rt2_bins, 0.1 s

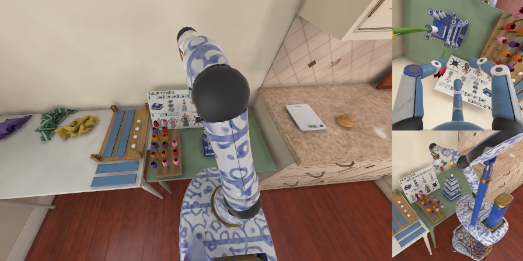R 499 95 430, -3 -17 -99, 15 97 -17, 50, tips 0 -33 147, 29 16 146, -29 17 147. Base. Camera 11 146 866, 57 -4 -82, -7 -100 0

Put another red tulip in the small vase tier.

0 115 138 118 129 124 132 165 128 128 128 128 128 128 128 128 128 128 128 128
